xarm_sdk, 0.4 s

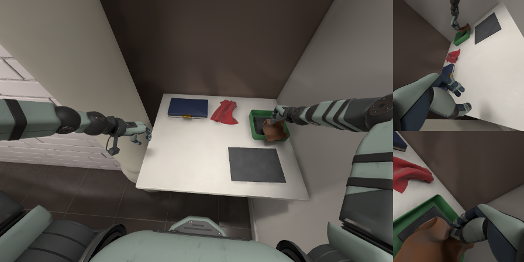R 643 -342 94, 14 1 -99, 99 -2 14, 0, tips 12 32 105, 19 41 105, 5 43 106, -8 36 47. L 431 246 153, 0 0 -100, -69 72 0, 24, tips 13 -21 104, 20 -58 106, 5 -58 106, -8 -33 56. Base. Head 5 54. Camera 127 6 670, 58 5 -81, 8 -100 0
right.set_servo_cartesian([642.7, -341.8, 93.6, 171.9, -0.6, 88.8])
right.set_gripper_position(0)
right.move_thumb(11.6, 31.8, 104.8)
right.move_index(18.6, 41.2, 105.0)
right.move_middle(5.0, 42.8, 105.7)
right.move_ring(-8.3, 36.1, 47.0)
left.set_servo_cartesian([430.7, 246.0, 153.4, -179.9, 0.0, -136.1])
left.set_gripper_position(257)
left.move_thumb(13.0, -21.1, 104.5)
left.move_index(20.2, -58.0, 105.7)
left.move_middle(5.2, -58.1, 105.5)
left.move_ring(-8.4, -33.4, 55.7)
base.move(0.0, 0.0, 0.0)
head.move(4.6, 54.4)

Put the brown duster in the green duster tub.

right.set_servo_cartesian([651.0, -339.6, 88.1, 171.1, -0.2, 89.0])
right.set_gripper_position(3)
right.move_thumb(17.0, 64.8, 86.2)
right.move_index(14.9, 26.8, 97.4)
right.move_middle(3.6, 26.8, 95.4)
right.move_ring(-8.3, 35.3, 47.6)
left.set_servo_cartesian([430.8, 245.9, 153.4, -179.8, -0.1, -136.1])
left.set_gripper_position(255)
left.move_thumb(13.0, -20.5, 104.5)
left.move_index(19.8, -58.7, 105.0)
left.move_middle(5.5, -58.6, 105.3)
left.move_ring(-8.4, -33.3, 55.3)
base.move(0.0, 0.2, 0.0)
